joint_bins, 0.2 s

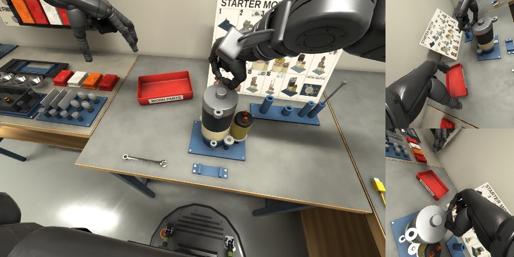R joints 114 33 -81 119 76 -71 54, 440 4 1019, 9 7 -99, 78 62 12, 2, tips 16 33 106, 19 57 109, 6 45 64, -10 42 57, -22 41 52. L joints 105 66 -63 101 111 -86 -14, 458 278 1064, 0 -1 -100, -57 82 -1, 94, tips 15 8 124, 24 -101 125, 6 -102 125, -10 -41 66, -21 -39 59. Torso joints 196. Base. Camera 139 16 1267, 53 12 -84, 17 -98 -2

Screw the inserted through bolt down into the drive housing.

111 134 141 108 175 149 26 16 128 127 128 128 130 128 128 128 128 128 128 128 128 128 128 128 128 128 128 128 128 128 251 128 128 128 128 128 128 128 128 128 128 128 128 128 128 128 128 128 128 128
